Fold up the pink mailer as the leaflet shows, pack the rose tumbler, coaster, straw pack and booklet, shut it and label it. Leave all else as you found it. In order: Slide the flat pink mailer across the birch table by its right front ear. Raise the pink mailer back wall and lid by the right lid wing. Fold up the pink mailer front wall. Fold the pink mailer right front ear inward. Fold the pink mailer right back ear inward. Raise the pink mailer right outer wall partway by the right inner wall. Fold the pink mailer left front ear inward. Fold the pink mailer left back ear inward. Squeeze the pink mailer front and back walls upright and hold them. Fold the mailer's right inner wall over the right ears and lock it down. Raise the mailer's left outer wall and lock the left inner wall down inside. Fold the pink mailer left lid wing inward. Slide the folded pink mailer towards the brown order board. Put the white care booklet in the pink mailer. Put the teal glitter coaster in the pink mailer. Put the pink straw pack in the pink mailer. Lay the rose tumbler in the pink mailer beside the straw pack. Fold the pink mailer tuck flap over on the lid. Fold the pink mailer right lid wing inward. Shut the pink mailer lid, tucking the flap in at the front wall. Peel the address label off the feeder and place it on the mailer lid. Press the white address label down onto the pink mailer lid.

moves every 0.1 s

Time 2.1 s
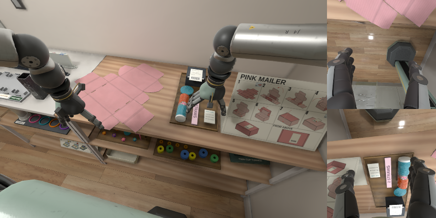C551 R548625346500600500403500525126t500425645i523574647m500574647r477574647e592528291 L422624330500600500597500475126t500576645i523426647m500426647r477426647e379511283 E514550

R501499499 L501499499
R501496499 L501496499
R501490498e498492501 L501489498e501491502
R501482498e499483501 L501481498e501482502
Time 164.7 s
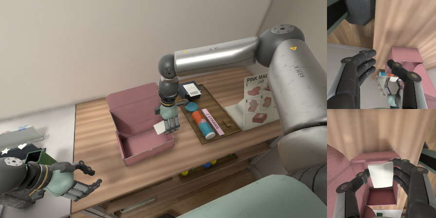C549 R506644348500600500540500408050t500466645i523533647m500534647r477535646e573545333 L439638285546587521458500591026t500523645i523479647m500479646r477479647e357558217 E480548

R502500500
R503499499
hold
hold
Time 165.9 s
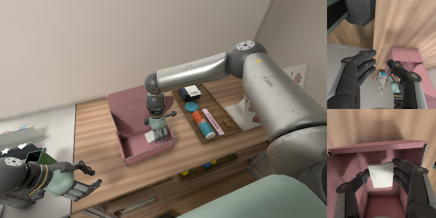C549 R494664347500600500540500408050t500466645i523533647m500534647r477535646e559555335 L439638285545587521458500591026t500523645i523479647m500479646r477479647e357558217 E480548

R500537501
R499526500
R500517499t500505499i500496499m500495499
R502508499t500502500i500499500m500498500r500499500
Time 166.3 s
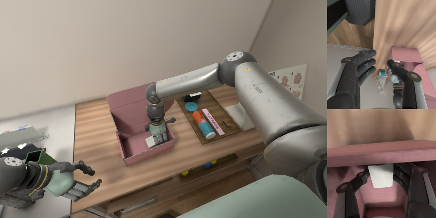C549 R494675347500600500540500408050t500465645i523533647m500534647r477535646e556562335 L439638285546587521458500591026t500523645i523479647m500479646r477479647e357558217 E480548

R502502499t500499500i500501500m500501500r500501500
hold
Ri500501500m500501500r500502500
Rt500499500i500501500m500501500r500502500
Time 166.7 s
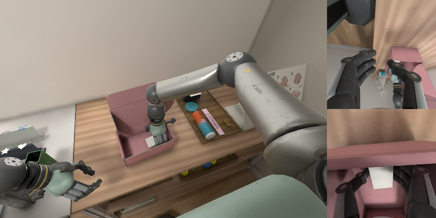C549 R494675347500600500540500408054t500464645i523535647m500535647r477536646e556563335 L439638285546587521458500591026t500523645i523479647m500479646r477479647e357558217 E480548

Rt500497500i500503500m500503500r500504500
Rt500492500i500508500m500506500r500507500
Rt500491500i500509500m500508500r500508501
Rt500493500i500506500r500505501
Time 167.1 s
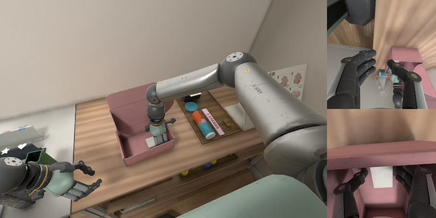C549 R494675347500600500540500408067t500457645i523542647m500541647r477544647e556563335 L439638285546587521458500591026t500523645i523479647m500479646r477479647e357558217 E480548

Rr500501500
Rt500499500
hold
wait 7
R501474500
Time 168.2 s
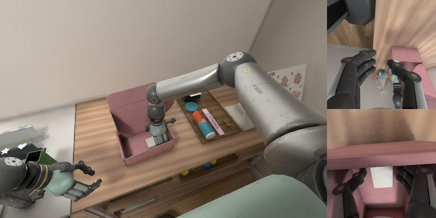C549 R494674347500600500540500408071t500455645i523543647m500544647r477543646e556563335 L439638285546587521458500591026t500523645i523479647m500479646r477479647e357558217 E480548

R501448500
R502438499
R506443499500501499500t500498500i500502500m500501500r500502500
R524457502499506499500t500495500i500505500m500505500r500505500e524475497
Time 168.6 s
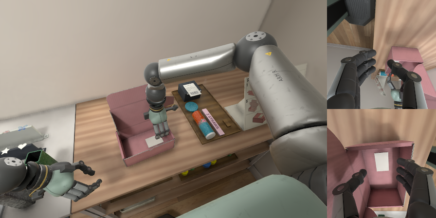C549 R496649347500600501539501408072t500455645i523544647m500544647r477544646e562550335 L439638285546586521458500591026t500523645i523479647m500479646r477479647e357558217 E480548

R545475506499511500500t500491500i500508500m500508500r500508500e539477493
R557488508500513500500t500491500i500508500m500508500r500508500e547482490
R560495509500514500500t500494500e549491487
R556498517499517500500
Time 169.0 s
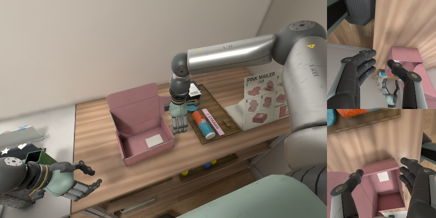C549 R520644351500600500519500402088t500446645i523552647m500552647r477552647e581542330 L439638285546587521458500591026t500523645i523479647m500479646r477479647e356558217 E480548

R550500526500520501500
R537502540502529503500
R523506550503537505500
R512508557504540506500
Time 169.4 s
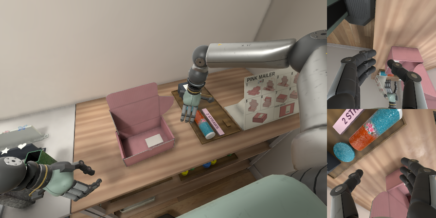C549 R534646370495600504471502404089t500446645i523553647m500552647r477553646e593545326 L439638286545587521458500591026t500523645i523479647m500479646r477479647e356558217 E480548

R505509561504539506500
R504510561504539505500
R505510556504536505500
R512509538500523501500
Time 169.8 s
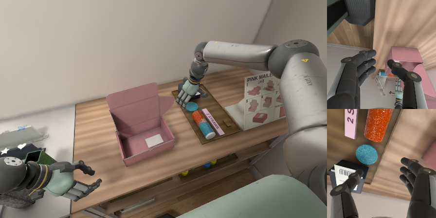C549 R538651396492599512425502434089t500446645i523553647m500553647r477553646e585552330 L439638285545587521458500591026t500523645i523479647m500479646r477479647e357558217 E480548

R518507521495508497500
R521507513492502496500
R521507511491501496500
R515504508494500497500
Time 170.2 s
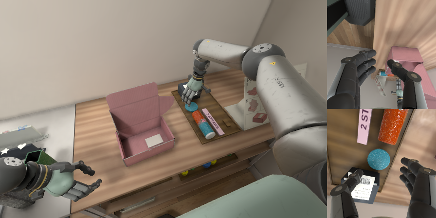C549 R547654402497600499422498437089t500446645i523553647m500553647r477553646e570556334 L439638285545587521458500591026t500523645i523479647m500479646r477479647e356558217 E480548

hold
R501499499500500499500
hold
hold
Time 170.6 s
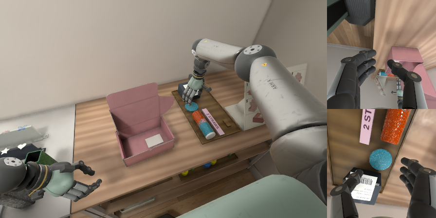C549 R547654402498600499422498437089t500446645i523553647m500553647r477553646e566558335 L439638285545587521458500591026t500523645i523479647m500479646r477479647e357558217 E480548

hold
hold
hold
R500499497
